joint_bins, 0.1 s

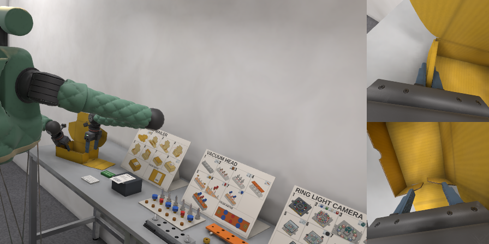R joints 72 34 -97 109 70 -72 -12, 656 -24 929, 1 11 -99, 100 1 1, 69. L joints 61 50 -100 119 17 -68 90, 671 183 878, 60 0 -80, -1 -100 0, 10. Torso joints 851. Base. Camera -1050 -1395 1704, 88 40 -25, 43 -89 11

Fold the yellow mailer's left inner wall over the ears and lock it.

128 128 128 128 128 128 128 163 128 128 128 128 128 128 128 19 128 128 128 128
